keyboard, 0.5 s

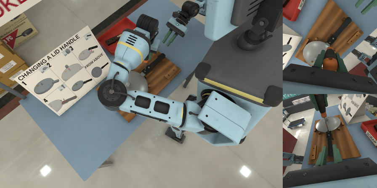R 135 825 618, -57 54 -62, -73 0 68, 20. L 19 759 489, -1 100 -2, 95 0 -32, 33. Base. Camera 952, 0 94 35, 100 0 0

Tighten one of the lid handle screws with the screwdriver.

L> d2 s2 e64 l1 x32
